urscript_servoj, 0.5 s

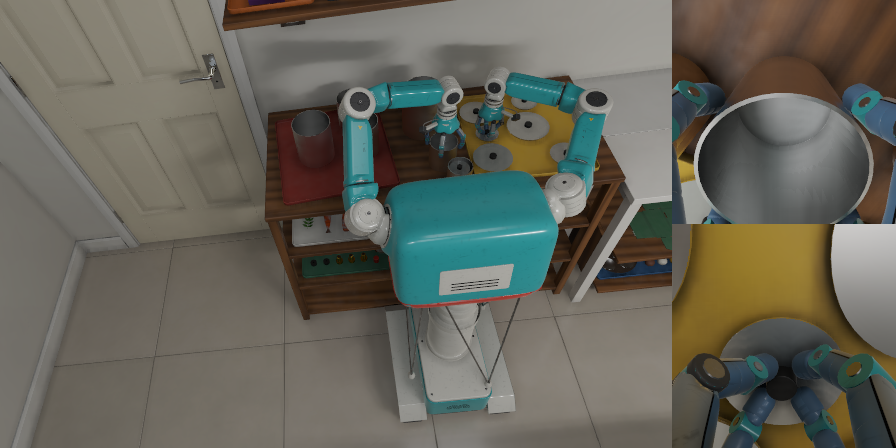R joints 95 56 -73 95 98 -91 -30, 512 -199 24, 1 0 -100, 0 100 0, 16, tips 0 -14 123, 16 0 123, 0 15 123, -17 0 123. L joints 126 30 -90 90 120 -80 -29, 413 -19 90, -1 0 -100, 34 94 0, 91, tips 0 52 123, 52 0 123, 0 -52 123, -52 0 123. Torso joints 252. Base. Camera -740 289 1267, 60 5 -80, -6 -99 -11
servoj([1.6587, 0.9744, -1.2717, 1.6589, 1.7064, -1.5856, -0.5266]) # right
rq_move(222) # right
set_thumb([0.000, -0.014, 0.123]) # right
set_index([0.016, 0.000, 0.123]) # right
set_middle([0.000, 0.015, 0.123]) # right
set_ring([-0.017, 0.000, 0.123]) # right
servoj([2.1943, 0.5240, -1.5673, 1.5754, 2.1016, -1.3879, -0.5015]) # left
rq_move(71) # left
set_thumb([0.000, 0.052, 0.123]) # left
set_index([0.052, 0.000, 0.123]) # left
set_middle([0.000, -0.052, 0.123]) # left
set_ring([-0.052, 0.000, 0.123]) # left
set_torso([0.252])
set_base([0.000, 0.000, 0.0000])

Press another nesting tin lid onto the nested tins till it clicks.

servoj([1.6797, 0.9775, -1.2626, 1.6629, 1.7238, -1.6060, -0.5178]) # right
rq_move(221) # right
set_thumb([0.000, -0.015, 0.123]) # right
set_index([0.007, 0.000, 0.124]) # right
set_middle([0.000, 0.016, 0.123]) # right
set_ring([-0.019, 0.000, 0.123]) # right
servoj([2.2762, 0.5750, -1.5235, 1.4710, 2.1771, -1.5289, -0.5940]) # left
rq_move(16) # left
set_thumb([0.000, 0.066, 0.123]) # left
set_index([0.066, 0.000, 0.123]) # left
set_middle([0.000, -0.066, 0.123]) # left
set_ring([-0.066, 0.000, 0.124]) # left
